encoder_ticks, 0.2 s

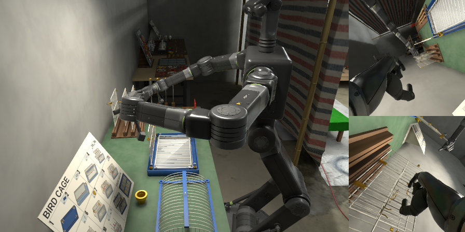R joints 72 31 -100 43 19 44 -23, 708 -172 176, 94 31 -15, -31 95 0, 23, tips 16 20 106, 16 73 108, 6 44 65, -9 40 58, -21 41 53. L joints 90 77 -92 93 -21 49 26, 518 304 345, 85 -39 -36, 42 91 0, 28, tips 16 -17 106, 16 -77 108, 6 -44 74, -10 -40 66, -21 -39 59. Torso joints 379. Base. Camera 88 1123 752, 24 -87 -44, -97 -25 -2
2867,2400,910,2542,2269,2552,1782,23,16,20,106,16,73,108,6,44,65,-9,40,58,-21,41,53,3073,2923,1006,3109,1807,2604,2343,28,16,-17,106,16,-77,108,6,-44,74,-10,-40,66,-21,-39,59,379,0,0,2048

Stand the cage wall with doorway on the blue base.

2882,2412,907,2566,2265,2541,1793,8,16,27,105,18,65,105,6,44,63,-10,41,57,-21,41,52,3073,2923,1006,3110,1807,2604,2343,28,16,-17,106,16,-76,108,6,-44,74,-10,-41,65,-22,-40,59,379,0,0,2048
